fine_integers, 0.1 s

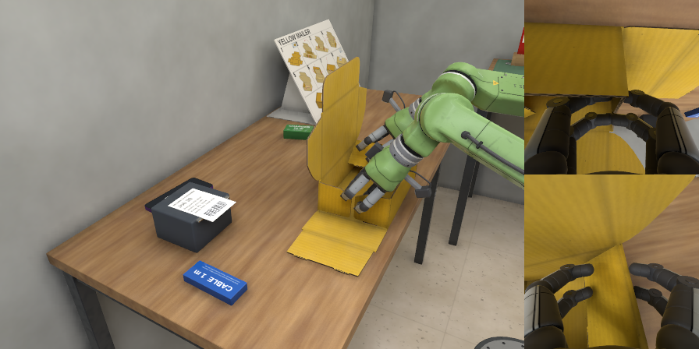R 560 -97 63, 67 -3 -74, -17 -98 -12, 44, tips 19 -30 130, 18 30 130, -18 36 131, -18 -35 132. L 534 106 48, 58 0 -81, 1 100 0, 0, tips 18 8 130, 18 -6 130, -18 -5 128, -18 5 128. Base. Camera 322 805 512, 46 -75 -48, -87 -50 -5
55991,-9747,6340,-28711,3175,-11165,4361,1861,-2957,13045,1842,3004,13033,-1842,3563,13071,-1842,-3518,13176,53388,10650,4781,113,25205,24,0,1804,847,13034,1842,-585,12980,-1842,-530,12833,-1842,541,12787,0,0,0

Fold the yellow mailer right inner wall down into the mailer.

56389,-9615,4837,-29563,2279,-11434,4379,1862,-2960,13044,1842,3011,13024,-1842,2519,12969,-1842,-3215,13175,53337,10646,3900,56,25334,-3,49,1819,-162,12389,1842,809,12103,-1842,772,12023,-1842,-757,12025,2,15,2
